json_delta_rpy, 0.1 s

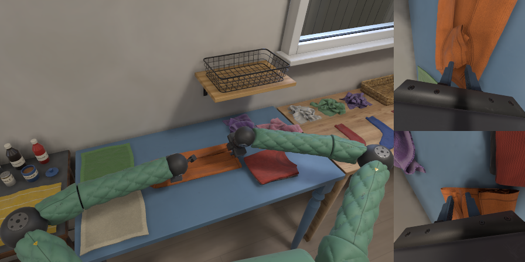R 767 -318 816, 52 -4 -85, -85 2 -52, 29. L 733 4 835, 60 -5 -80, -80 7 -60, 27. Base. Camera -35 186 1714, 72 -29 -64, -38 -93 -1

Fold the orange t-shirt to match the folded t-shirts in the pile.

{"right": {"position": {"x": -6.9, "y": 0.3, "z": 3.7}, "rotation": {"roll": -1.1, "pitch": 1.0, "yaw": 1.9}}, "left": {"position": {"x": -2.6, "y": -4.8, "z": 7.5}, "rotation": {"roll": 1.6, "pitch": 1.7, "yaw": -2.0}}}
